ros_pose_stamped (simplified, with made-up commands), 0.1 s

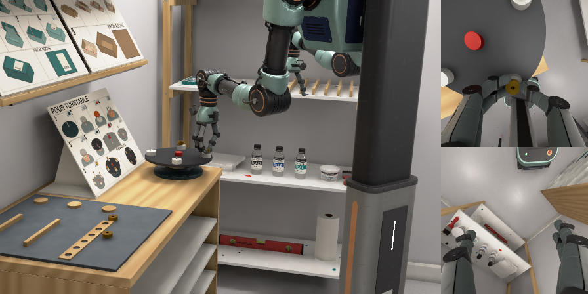R 593 -261 226, 0 0 -100, 0 100 0, 126, tips 0 -75 146, 12 74 147, -12 74 147. L 468 213 92, 2 1 -100, 20 -98 0, 14, tips 0 16 145, 12 -14 146, -12 -17 146. Base. Camera -1156 1301 595, 79 -56 -25, -57 -82 3
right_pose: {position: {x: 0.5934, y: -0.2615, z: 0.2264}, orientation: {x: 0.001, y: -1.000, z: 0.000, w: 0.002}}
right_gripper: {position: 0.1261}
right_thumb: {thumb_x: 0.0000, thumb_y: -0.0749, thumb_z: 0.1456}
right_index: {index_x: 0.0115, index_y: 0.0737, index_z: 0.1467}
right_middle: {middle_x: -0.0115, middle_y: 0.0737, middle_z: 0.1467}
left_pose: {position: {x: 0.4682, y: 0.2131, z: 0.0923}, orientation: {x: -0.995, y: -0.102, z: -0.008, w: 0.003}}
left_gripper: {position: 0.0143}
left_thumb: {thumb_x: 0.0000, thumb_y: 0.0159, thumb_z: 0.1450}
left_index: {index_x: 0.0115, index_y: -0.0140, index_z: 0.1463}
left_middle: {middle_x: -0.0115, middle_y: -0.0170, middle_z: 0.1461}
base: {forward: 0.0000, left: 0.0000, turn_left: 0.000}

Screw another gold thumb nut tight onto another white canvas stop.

right_pose: {position: {x: 0.5911, y: -0.2611, z: 0.2277}, orientation: {x: 0.001, y: -1.000, z: 0.000, w: 0.001}}
right_index: {index_x: 0.0115, index_y: 0.0736, index_z: 0.1468}
right_middle: {middle_x: -0.0115, middle_y: 0.0736, middle_z: 0.1468}
left_pose: {position: {x: 0.4648, y: 0.2140, z: 0.0923}, orientation: {x: -0.995, y: -0.101, z: -0.009, w: 0.001}}
left_gripper: {position: 0.0004}
left_thumb: {thumb_x: 0.0000, thumb_y: -0.0072, thumb_z: 0.1339}
left_index: {index_x: 0.0115, index_y: 0.0029, index_z: 0.1390}
left_middle: {middle_x: -0.0115, middle_y: 0.0040, middle_z: 0.1376}
base: {forward: -0.0001, left: 0.0000, turn_left: -0.001}
